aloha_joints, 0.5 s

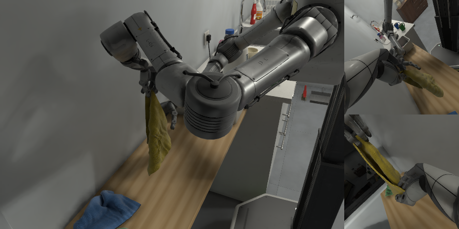R joints 51 15 -84 75 -13 8 142, 512 261 225, -49 79 -37, 85 53 0, 26, tips 15 30 134, 25 72 136, 6 72 135, -11 73 131. L joints 41 75 -25 114 115 -82 -60, 535 326 403, 11 1 -99, 22 97 3, 0, tips 18 -48 133, 28 -58 135, 5 -57 136, -11 -51 131. Torso joints 926. Camera 139 1014 818, 35 -77 -54, -92 -38 -6
[0.716, 1.306, -0.444, 1.988, 2.011, -1.437, -1.044, 0.00, 0.018, -0.048, 0.133, 0.028, -0.058, 0.135, 0.005, -0.057, 0.136, -0.011, -0.051, 0.131, 0.892, 0.266, -1.462, 1.303, -0.229, 0.146, 2.481, 0.25, 0.015, 0.030, 0.134, 0.025, 0.072, 0.136, 0.006, 0.072, 0.135, -0.011, 0.073, 0.131, 0.926]

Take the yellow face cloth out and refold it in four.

[0.717, 1.305, -0.445, 1.987, 2.011, -1.437, -1.044, 0.00, 0.021, -0.075, 0.118, 0.021, -0.041, 0.127, 0.006, -0.046, 0.130, -0.011, -0.052, 0.131, 0.876, 0.232, -1.466, 1.281, -0.234, 0.135, 2.460, 0.25, 0.015, 0.030, 0.134, 0.025, 0.072, 0.136, 0.006, 0.072, 0.135, -0.011, 0.072, 0.131, 0.926]
